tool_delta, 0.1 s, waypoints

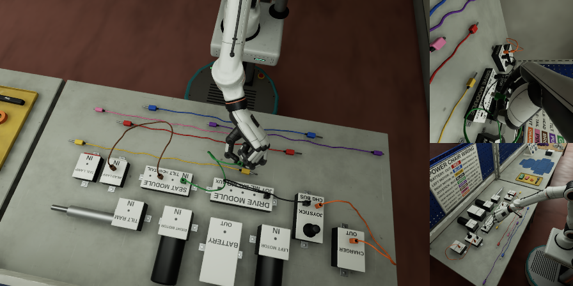R 88 817 252, -33 72 -61, 89 3 -45, 3, tips 24 50 154, 26 84 156, 9 64 89, -14 60 80, -31 59 73. Base. Camera 1790, 1 93 37, 100 -1 0

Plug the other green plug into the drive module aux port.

R474491512492485492497t502515492i503485491m500500500r500500500l501500500 B500501500
